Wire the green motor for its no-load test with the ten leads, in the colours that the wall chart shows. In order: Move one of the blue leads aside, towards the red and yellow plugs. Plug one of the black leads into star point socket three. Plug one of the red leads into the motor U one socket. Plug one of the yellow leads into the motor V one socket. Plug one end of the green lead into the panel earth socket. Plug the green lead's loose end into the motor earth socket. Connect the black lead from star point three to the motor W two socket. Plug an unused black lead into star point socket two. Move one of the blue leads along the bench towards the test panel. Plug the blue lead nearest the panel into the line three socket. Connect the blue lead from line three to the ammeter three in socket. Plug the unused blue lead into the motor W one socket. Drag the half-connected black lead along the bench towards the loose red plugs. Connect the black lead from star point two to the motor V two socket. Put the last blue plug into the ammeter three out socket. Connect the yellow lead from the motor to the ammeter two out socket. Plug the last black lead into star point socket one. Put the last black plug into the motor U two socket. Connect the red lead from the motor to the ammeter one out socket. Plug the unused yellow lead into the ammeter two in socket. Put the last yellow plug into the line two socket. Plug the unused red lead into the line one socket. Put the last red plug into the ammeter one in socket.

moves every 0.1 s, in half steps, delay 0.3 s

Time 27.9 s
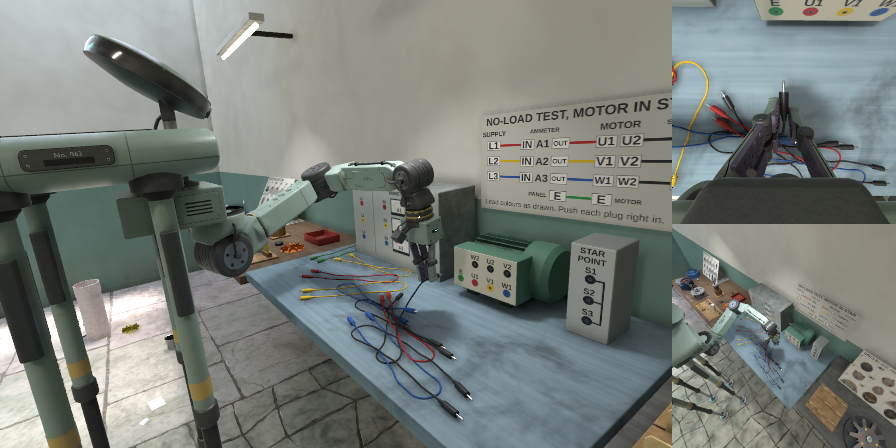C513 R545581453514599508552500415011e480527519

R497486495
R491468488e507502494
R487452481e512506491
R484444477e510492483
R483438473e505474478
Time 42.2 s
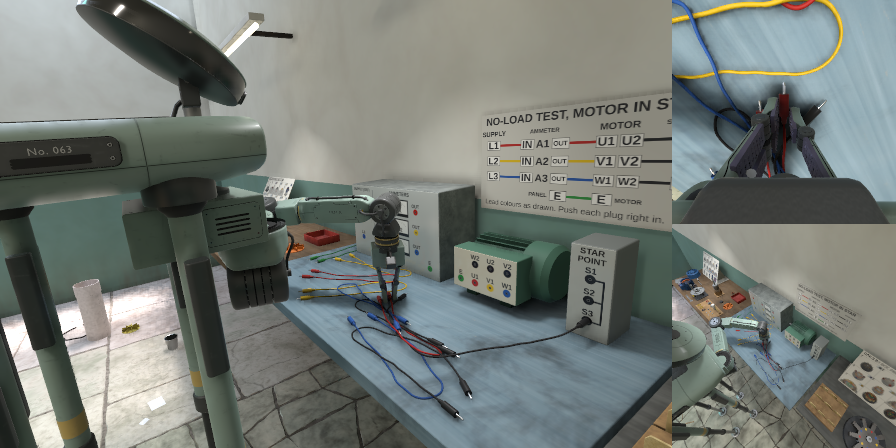C513 R523603476501600509600500497012e438546501

hold
hold
hold
R511492493502508500500
R523480486502516500500
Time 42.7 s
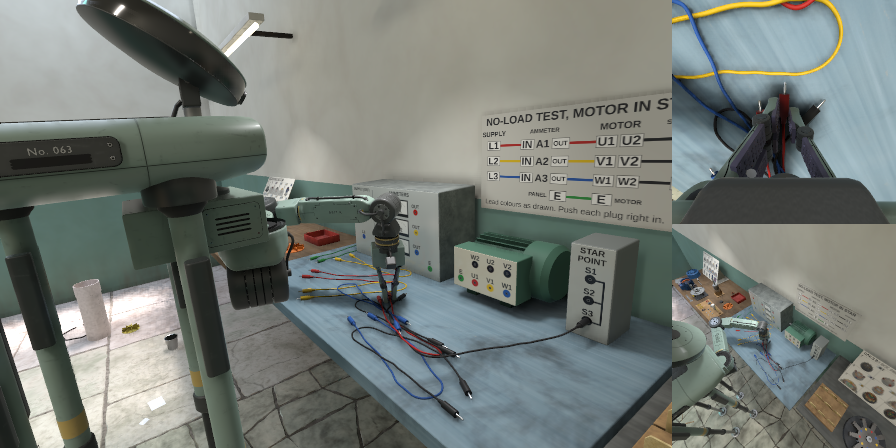C513 R523603476500600509600500497011e438546501

R534466477502524500500
R539458474502530500500
R537460474502530500500
R532468480502524500500e534478498
R523476486502516500500
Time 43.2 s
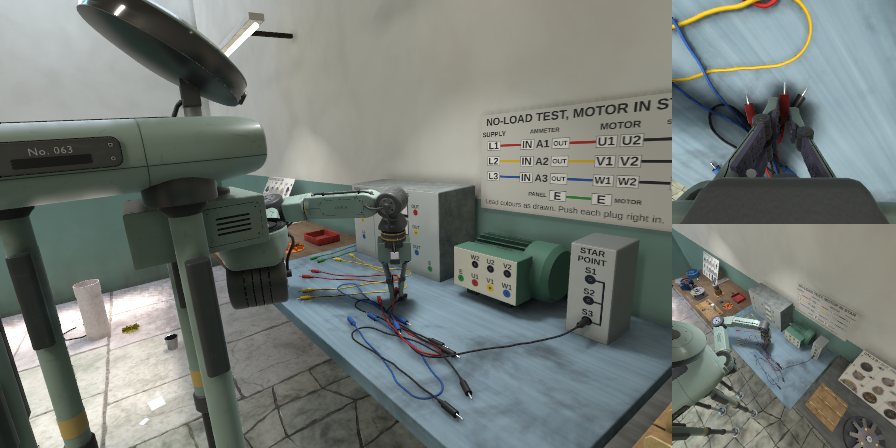C513 R528598473502599511599500483011e443545502

R514484490502512500500
R507492494
hold
hold
hold
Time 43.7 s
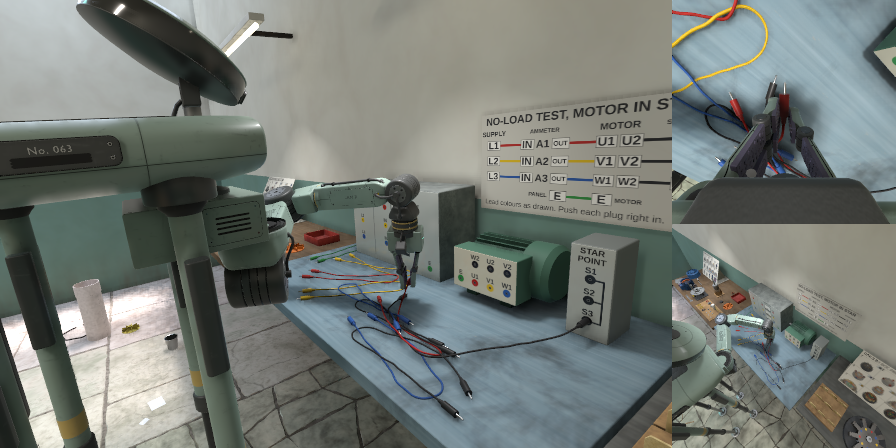C513 R535591468504599512594500466011e452540501

R502500500500502500500
R513498493500510500500
R527494483500520500500
R542490471501532498500
R553488464503542497500
